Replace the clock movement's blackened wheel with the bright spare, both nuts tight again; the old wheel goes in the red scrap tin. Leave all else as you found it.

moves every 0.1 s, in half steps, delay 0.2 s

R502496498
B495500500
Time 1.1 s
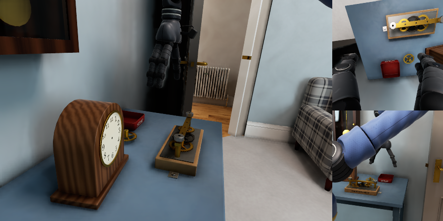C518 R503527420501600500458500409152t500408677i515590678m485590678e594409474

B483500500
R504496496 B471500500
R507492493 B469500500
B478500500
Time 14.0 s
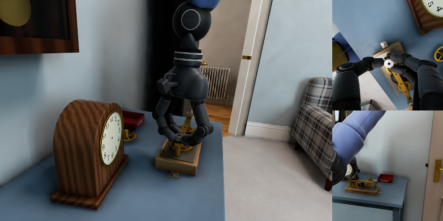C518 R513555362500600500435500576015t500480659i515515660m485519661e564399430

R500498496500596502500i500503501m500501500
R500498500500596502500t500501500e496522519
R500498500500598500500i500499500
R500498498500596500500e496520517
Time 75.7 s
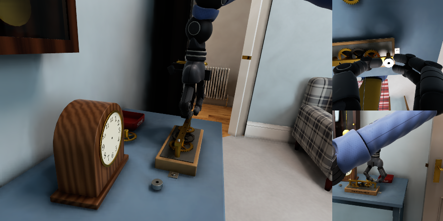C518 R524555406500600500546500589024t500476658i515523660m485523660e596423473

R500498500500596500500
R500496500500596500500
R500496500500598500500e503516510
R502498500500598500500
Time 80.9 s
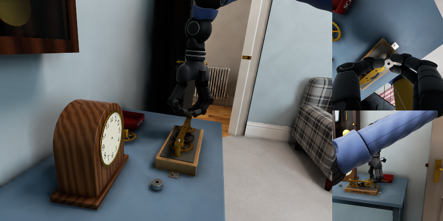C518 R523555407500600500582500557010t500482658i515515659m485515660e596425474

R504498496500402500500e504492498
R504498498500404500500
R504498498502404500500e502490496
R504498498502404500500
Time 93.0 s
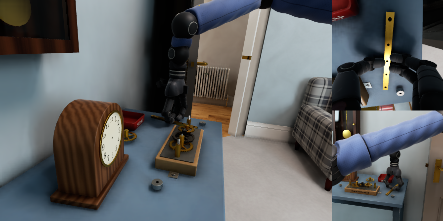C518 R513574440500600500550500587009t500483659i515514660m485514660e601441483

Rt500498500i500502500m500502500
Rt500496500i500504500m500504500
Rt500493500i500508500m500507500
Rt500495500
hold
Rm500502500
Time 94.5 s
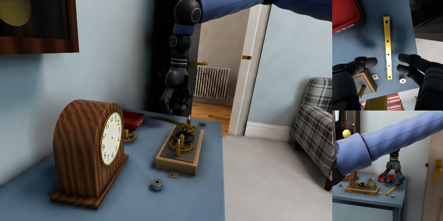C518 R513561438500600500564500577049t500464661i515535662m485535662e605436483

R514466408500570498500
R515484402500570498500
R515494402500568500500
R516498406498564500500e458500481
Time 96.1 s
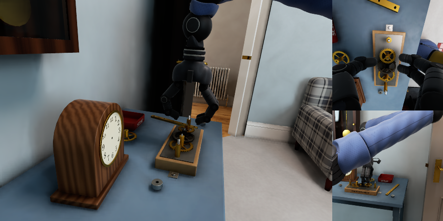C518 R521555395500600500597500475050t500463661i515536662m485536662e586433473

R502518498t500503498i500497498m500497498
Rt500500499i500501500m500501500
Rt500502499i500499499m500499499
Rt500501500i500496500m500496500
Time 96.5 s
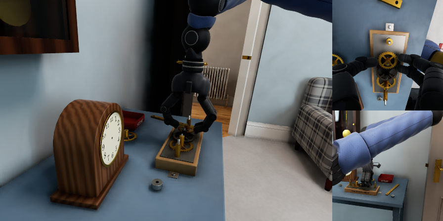C518 R521562395500600500597500475046t500465659i515534661m485534661e584436473

Rt500503500i500494499m500494499
Rt500506500
Ri500495500m500495500
Rt500500499i500499500m500495500
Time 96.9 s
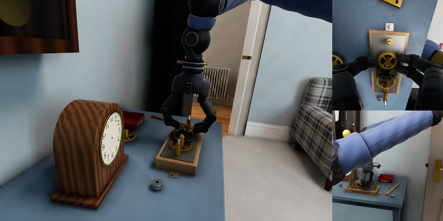C518 R521562395500600500597500475041t500467659i515530660m485531660e584436473

Rt500500499m500499499
Rt500503498i500498498m500498498
Ri500498499
hold
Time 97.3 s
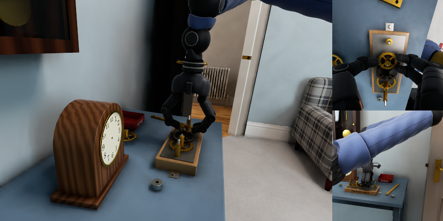C518 R521562395500600500597500475038t500468659i515528660m485528661e584436473

hold
R500486496
R502474496
R502460498
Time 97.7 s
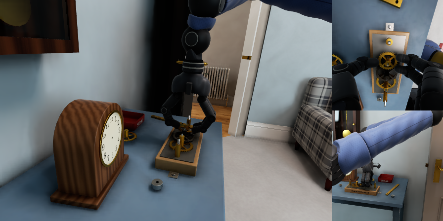C518 R521562395500600500597500475038t500468659i515528660m485528660e584436473

R502452498
R502456496
R502466496
R500478498
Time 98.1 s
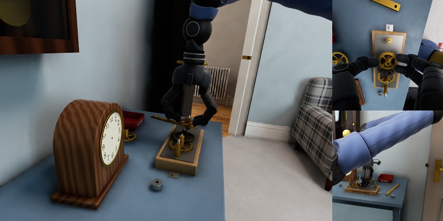C518 R521555395500600500597500475038t500468659i515528660m485528660e586432473

R500490498
hold
hold
R485490510500518500500e504498502
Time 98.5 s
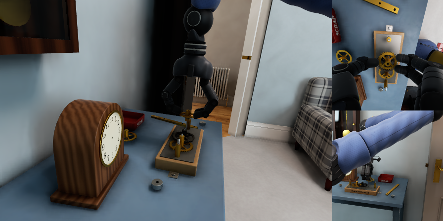C518 R521550395500600500597500475038t500468659i515528660m485528660e588430472

R468484524500540502500e506496501
R456486535502564502500e501478490
R446494542502586502500e494480487
R443500545502594502500e487504495
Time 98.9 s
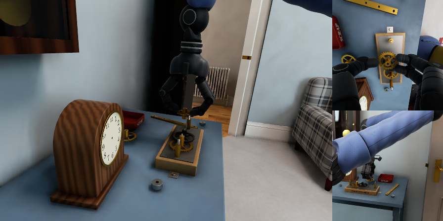C518 R517549398500600500592500461038t500468659i515528660m485528660e588429472

R445510544502596500500e482526504
R450524540502596500500e476538505
R457542533502596502500e472548505
R472558521502590502500e473554507
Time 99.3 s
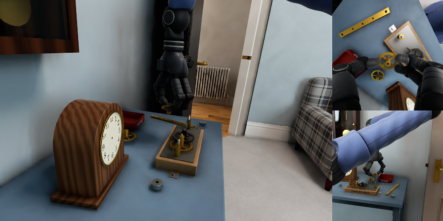C518 R505550407501600501547501412038t500468659i515528660m485528660e585428470

R485566512502576500500e475558509
R494560503502546502500e481550506
R498546498e489536505
R502530496e492524503
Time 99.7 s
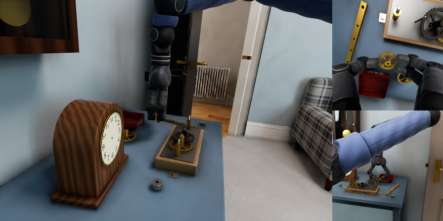C518 R498562413503600501482502402038t500468659i515528660m485528660e579439471

R502518498
R502506498500500500500
hold
hold
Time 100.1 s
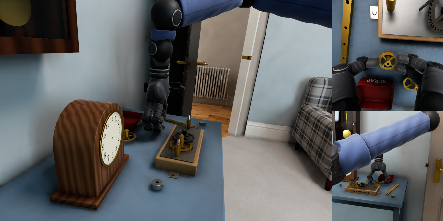C518 R498570413502600502475502403038t500468659i515528660m485528660e577444472

Rt500502499m500499500
Rt500501500i500499500
Rt500499500i500501500m500501500
Rt500498500i500502500m500503500
Rt500496500i500504500m500504500
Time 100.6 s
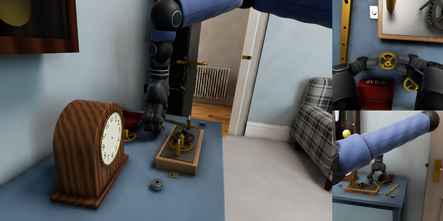C518 R498571413502600502475502403038t500468659i515528660m485528660e577444472

Rt500496500i500505500m500505500
R502498498
Rt500499500
R502494498
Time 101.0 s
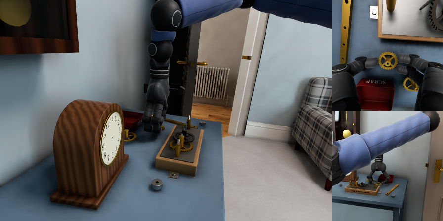C518 R498571413502600502475502403044t500465659i515532660m485532660e577444472

R500478498m500501500
R502456496500496500500t500504500i500496500m500496500
R505436491500476500500t500512500i500488500m500488500
R509426487500454500500i500488500e517452492
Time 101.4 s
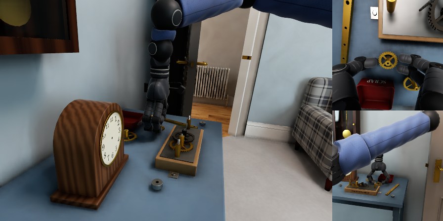C518 R498569414502600502475502403048t500464659i515534660m485534660e578443472

R517428474500434500500t500504500i500497500m500497500e517446488
R526440461500422500500t500501499i500500499m500500499e515452488
R535458448500414500500t500499500i500497500m500497500e511464489
R540474441500414500500t500502500e505474489
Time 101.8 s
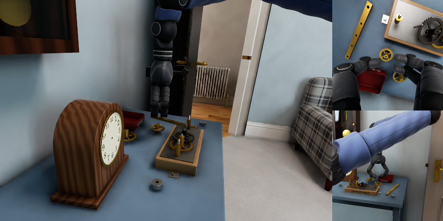C518 R500555411501600502507502400027t500474659i515524660m485524660e582433470

R543486435500414498500t500504500e499480490
R543494435498414498500t500502500i500499500m500499500e495484489
R543500435498416498500t500503499i500498499m500498499e495486489
R542502439498422498500t500499500i500499500m500499500e491490487
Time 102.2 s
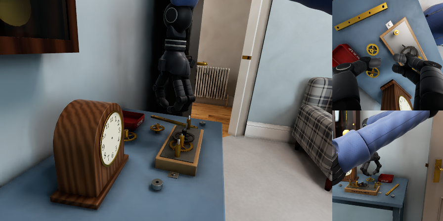C518 R508548399499600502566502425024t500475659i515521660m485522660e583426467

R531510454498446498500t500501499i500498499m500498499
R519516472500472498500t500501500i500501500m500500501
R510512485500490498500i500501500
hold
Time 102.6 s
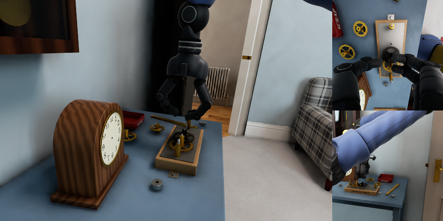C518 R516550386499600500596501471021t500476658i515520660m485520660e580423464

hold
hold
R500514498
R500530498
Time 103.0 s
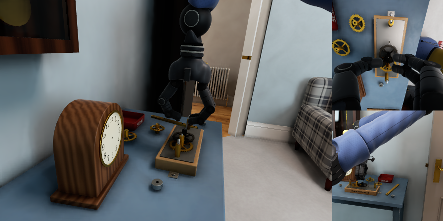C518 R518551385500600500597500475021t500478658i515521660m485521661e579423464

R500538498
R500534498t500503500i500497500m500497499
R502528498t500501500i500499500m500498499
R502518498t500503500i500497500m500497499
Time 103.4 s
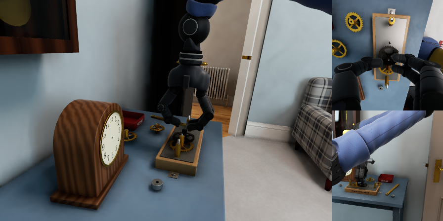C518 R517557385500600500597500475021t500478658i515521660m485521661e577427464

R502508498t500501500i500499500
Rm500499500
Ri500499500m500499500
Rt500502500i500497500m500497500
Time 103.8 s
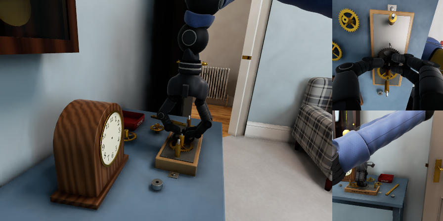C518 R517562385500600500597500475016t500480658i515518660m485518660e575431465

Rt500504500i500495500m500496500
Rm500496500
Rt500504500i500495500m500496500
Rt500503500i500495500m500496500
Rt500503500m500496500
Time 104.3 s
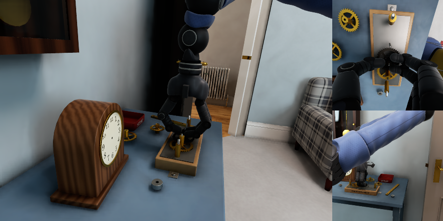C518 R517562385500600500597500475008t500483658i515514660m485514660e575431465

Rt500499500i500495500m500496500
Rm500496500
Rt500501499i500500499m500500499
Ri500501499
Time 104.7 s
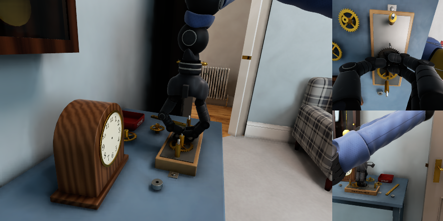C518 R517562385500600500597500475002t500486658i515510660m485510660e575431465

Rt500503499i500500499m500500499
hold
hold
R500486498e506494501
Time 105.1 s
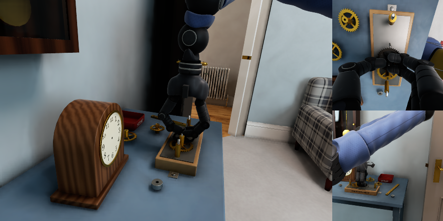C518 R517562385500600500597500475001t500486658i515509659m485510659e575431465

R500472498e512484501
R500460496e516476500
R502454496
R502454498
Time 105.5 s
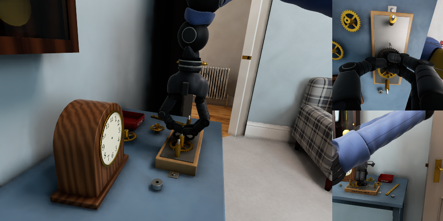C518 R517559385500600500597500475000t500486658i515509659m485509659e576429464

R500464498
R500478498
hold
hold
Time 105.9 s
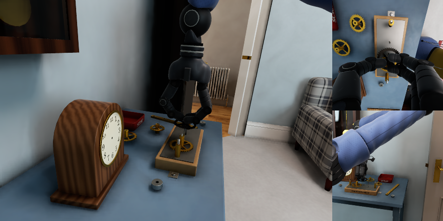C518 R517551385500600500597500475000t500486658i515509659m485509659e579423464

hold
R489490509500504500500
R472482523500512500500
R450484540500532500500e507504507
